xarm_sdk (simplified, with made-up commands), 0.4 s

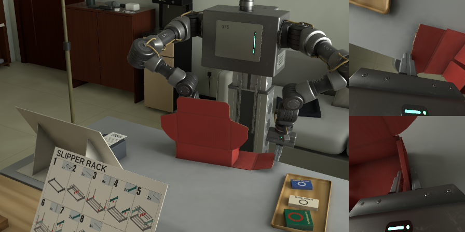R 466 -102 789, 45 8 -89, 17 -99 0, 20. L 380 288 792, 2 -11 -99, 16 -98 11, 0. Base. Camera 2063 701 1684, -82 -43 -39, -47 88 1
right.set_servo_cartesian([465.8, -102.1, 789.1, 179.8, -27.0, 10.0])
right.set_gripper_position(154)
left.set_servo_cartesian([380.4, 288.1, 791.9, 173.5, 0.0, 9.0])
left.set_gripper_position(0)
base.move(0.0, 0.0, 0.0)

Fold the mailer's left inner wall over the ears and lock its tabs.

right.set_servo_cartesian([471.3, -101.3, 777.2, 179.9, -30.1, 9.3])
left.set_servo_cartesian([384.8, 272.4, 812.6, 164.4, 0.2, 9.1])
left.set_gripper_position(3)
